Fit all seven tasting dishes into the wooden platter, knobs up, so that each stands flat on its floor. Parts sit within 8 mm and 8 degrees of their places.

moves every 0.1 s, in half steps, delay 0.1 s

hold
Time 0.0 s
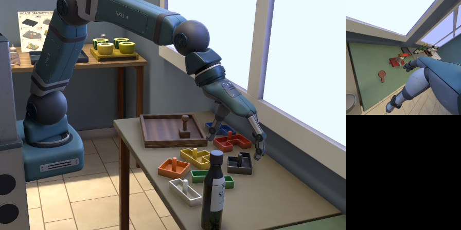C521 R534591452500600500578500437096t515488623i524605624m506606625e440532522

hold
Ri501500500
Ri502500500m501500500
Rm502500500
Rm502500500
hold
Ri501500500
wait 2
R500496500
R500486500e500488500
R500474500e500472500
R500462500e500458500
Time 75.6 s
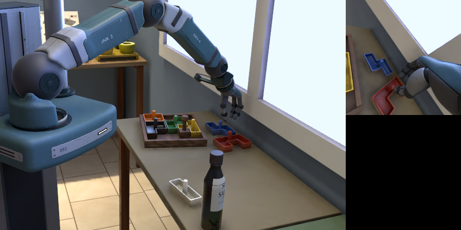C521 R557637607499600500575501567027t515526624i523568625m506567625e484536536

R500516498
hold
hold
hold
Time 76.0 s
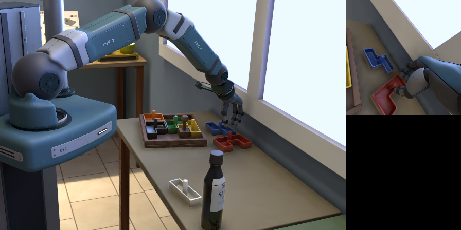C521 R557641607500600500575500567027t515526624i523568625m506567625e484537537

hold
R500512500
R500526502t500504500i500496500m500497500
R500536502t501503500i500499500m500499500
R500536500i500497500m500497500
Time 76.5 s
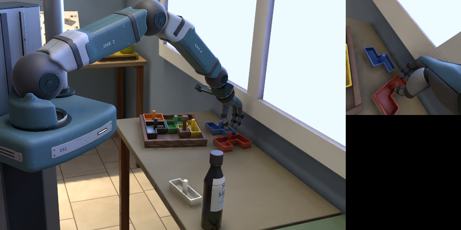C521 R557644607500600500575500567023t515528624i523566625m506566625e484539537

R500532498t500502500m500499500
R500528498t500501500
R500516500t500503500i500499500m500499500
Rt500498500i501500500m500501500
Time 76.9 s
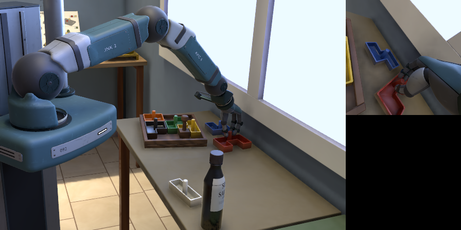C521 R557651607500600500575500567019t515530624i523564625m506564625e486544538

Rt500503500i500498500m500499500
Ri500496500m500496500
Ri500495500
Rt500503500i500495500m500496500
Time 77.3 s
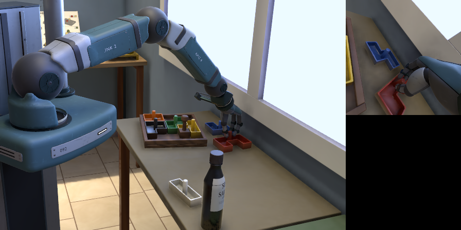C521 R557651607500600500575500567013t515533624i524560625m506561625e486544538

Ri500495500m500496501
Rt500503501i500495500m500496501
Ri500495500m500495500
Rt500501499i500499499m500499499
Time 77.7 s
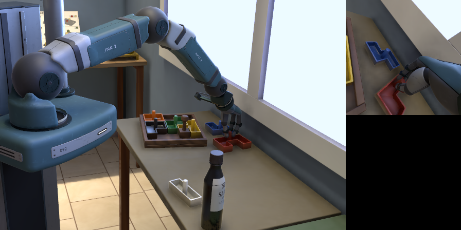C521 R557651607500600500575500567008t515534625i524556626m506557626e486544538

Rt500506497i499498498m500498498
Rt501511496i499496498m500496497
Rt501511497
Rt501510497m500495498
Ri499495498
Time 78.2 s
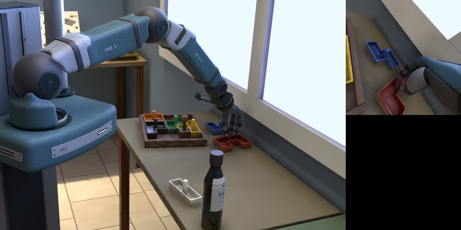C521 R557651607500600500575500567006t516536624i524555625m506557625e486544538

Rt501510497
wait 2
R496478498
R492454497500498500500
R485428496
R481412492
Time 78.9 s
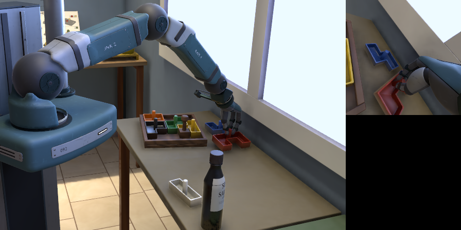C521 R556645607500600500574500567006t516536624i524555625m506557625e484537537

R477404492
R469408491500498500500
R447430492500494500500
R429454492500492500500
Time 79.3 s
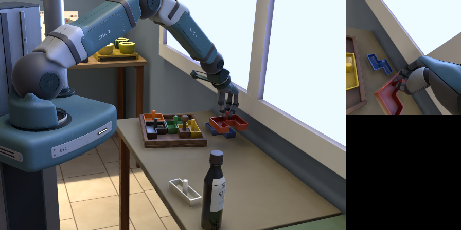C521 R550627605500600501573499568006t516536624i524555625m506557625e477522533

R429476494500494500500
R445490496502496500500
R470500499500498500500
hold
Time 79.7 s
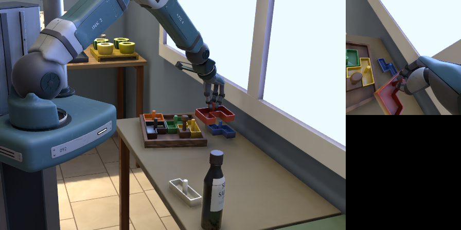C521 R537622604501600502570498571006t516536624i524555625m506557625e471514531

hold
hold
hold
R500498498500500500500 B500500493
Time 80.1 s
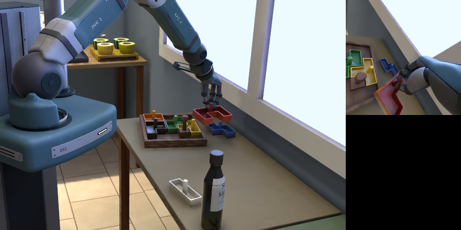C521 R537623604501600501570499571006t516536624i524555625m506557625e471515531

B500500481
B500500466
R502498498 B500500453
R502498498 B500500442
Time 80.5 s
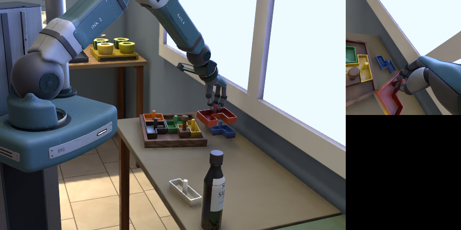C521 R542623598501600501574499568006t516536624i524555625m506557625e473515528

B500500433
R500498496 B500500427
B500500423
R500498498 B500500421
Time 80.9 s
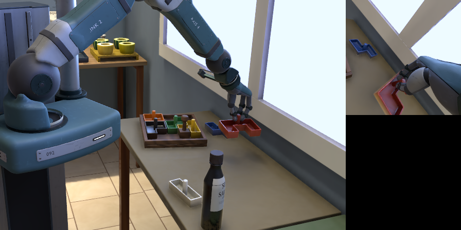C521 R562623568501600501586499551006t516536624i524555625m506557625e480514512

B500500423
B500500426
B500500433
B500500442
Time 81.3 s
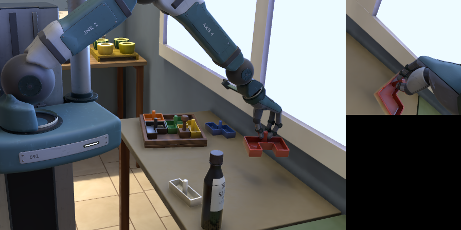C521 R575623533501600501595499531006t516536624i524555625m506557625e483515497

B500500454
R500498500 B500500466
R500498502 B500500480
hold
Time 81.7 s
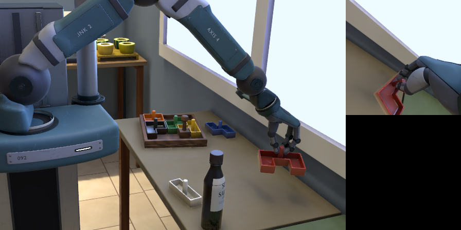C521 R579623514501600501598499519006t516536624i524555625m506557625e483515491

R498498502 B495500500
B488500502
B479500503
B471500504
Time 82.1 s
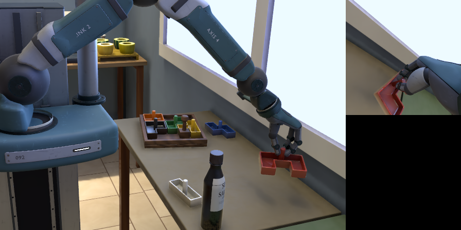C521 R578623514501600501598499518006t516536624i524555625m506557625e483515492

B464500505
B457500505
B451500506
B445500506
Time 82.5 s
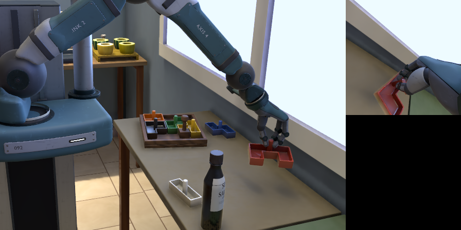C521 R571623531501600501598499519006t516536624i524555625m506557625e475515511

Rt502511496i498496499m499494497 B441499507
B436499508
B432499507
B428500505
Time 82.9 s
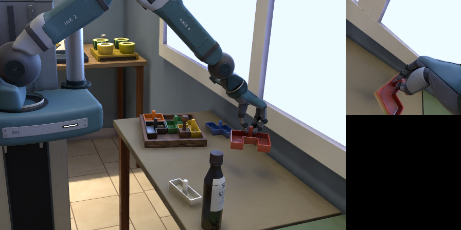C521 R560623558501600501598499522005t516536623i524556625m506557625e464515536

B426500506
B425499508
Rt501509497i499494498 B425499509
B424499507
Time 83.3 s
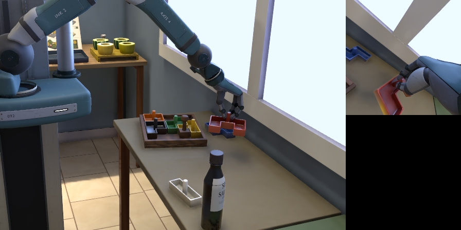C521 R546623589501600501597499524005t516536623i524556625m506557625e450515565

B425500506
B427499507
B430499508
B433499507
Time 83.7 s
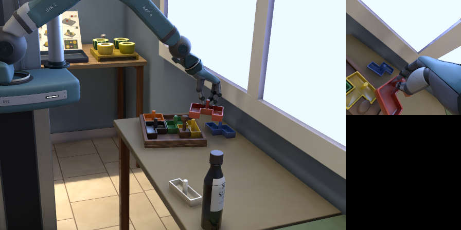C521 R533623616501600501597499525005t516536623i524556625m506557625e440515587

B437500505
B442500505
Rt500509497 B447500505
B454500506
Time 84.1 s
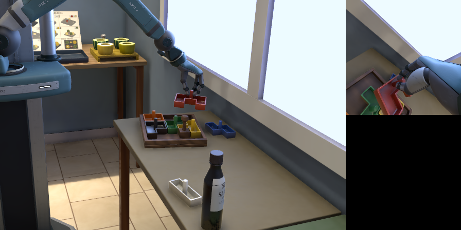C521 R520623642501600501596499527005t516536623i524556625m506557625e427515611

B460500505
B468500504
B475500502
B482500502
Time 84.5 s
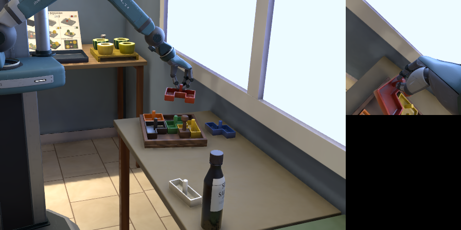C521 R511623661501600501596499528005t516536623i524555625m506557625e417515629

B490500501
hold
hold
R501504492496494498500
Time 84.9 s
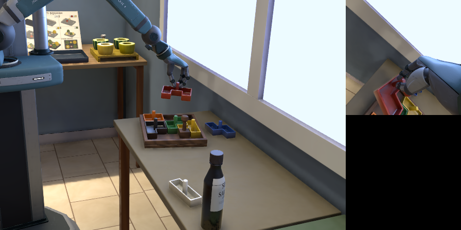C521 R509623664501600501596499529005t516536623i524555625m506557625e416515632

R499512488490488497500t499509497
R500522478483482494500
R501530472481476492500
R501544472481478494500
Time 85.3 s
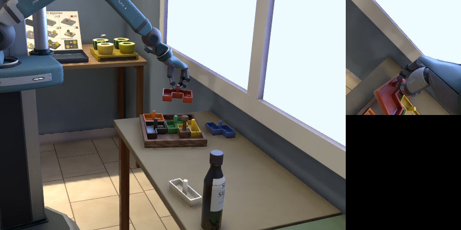C521 R509625661504600495593499536005t516536623i524555625m506557625e417515631

R501556476483482496500
R500558484490488497500
R501546494
R500526498
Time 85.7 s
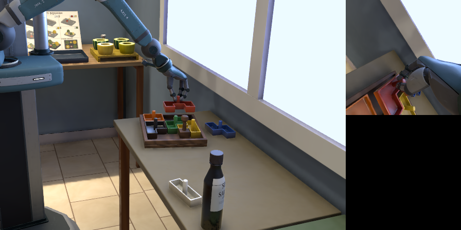C521 R509637656508598484588500548005t515536623i524555625m506557625e422522631

hold
hold
hold
hold
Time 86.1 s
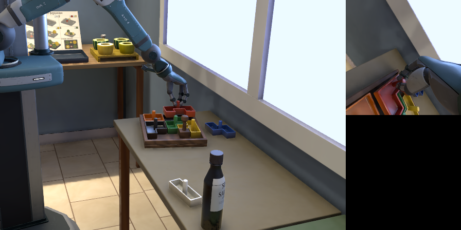C521 R509639656509598484588500548005t515536623i524555625m506557625e423523631

hold
R498496500
hold
hold
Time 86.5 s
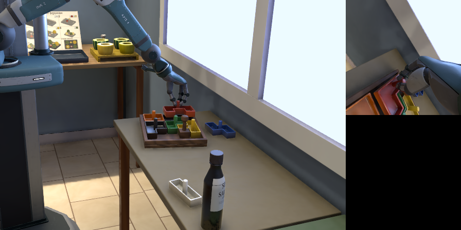C521 R509639656509598484588500548005t515536623i524555625m506557625e422523631

hold
R500500500
R500502500502502500500
R500502498502504500500
R500502498502504500500
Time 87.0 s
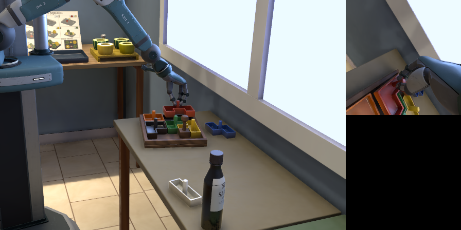C521 R509640657509598485588500548005t515536623i524555625m506557625e423523632

R500502498502504500500
R500502500
R500510498502502498500
R500520498
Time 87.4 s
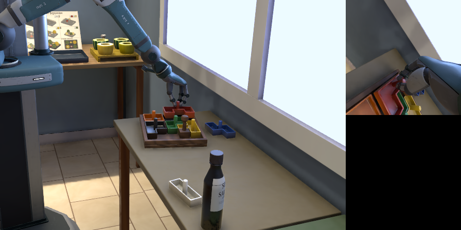C521 R509640656508599486589499546005t515536623i524555625m506557625e423524631

R498526498500500500500
R500526500
R500520500
R500516498
